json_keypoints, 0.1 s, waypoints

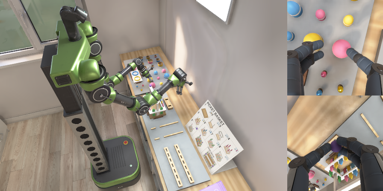R 666 -7 999, -1 -2 -100, -63 -77 3, 10, tips 0 -15 144, 12 11 146, -12 13 147. L 530 367 867, 45 18 -88, 16 -98 -12, 43, tips 0 31 145, 12 -30 146, -12 -29 146. Base. Camera 178 -983 2070, 13 69 -71, 96 -26 -7
{"right": {"points": [667.3, -4.4, 1118.8, 675.2, 4.4, 998.5, 656.2, -19.0, 999.3], "thumb": [0.0, -15.2, 144.4], "index": [11.5, 11.0, 145.8], "middle": [-11.5, 13.0, 146.8]}, "left": {"points": [476.1, 345.3, 971.7, 534.8, 336.2, 862.8, 524.9, 398.3, 870.7], "thumb": [0.0, 30.9, 145.3], "index": [11.5, -30.0, 146.3], "middle": [-11.5, -29.3, 146.1]}, "base": [0.0, 0.0, 0.000]}

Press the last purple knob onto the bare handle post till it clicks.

{"right": {"points": [640.7, -5.8, 1150.9, 645.6, -0.4, 1030.7, 632.8, -15.8, 1031.1], "thumb": [0.0, -3.1, 139.9], "index": [11.5, 3.0, 142.7], "middle": [-11.5, 0.1, 141.7]}, "left": {"points": [475.4, 345.4, 971.6, 534.6, 336.0, 862.9, 524.6, 398.4, 870.8], "thumb": [0.0, 31.2, 145.0], "index": [11.5, -30.4, 146.3], "middle": [-11.5, -29.4, 146.1]}, "base": [-0.6, -0.2, 0.000]}
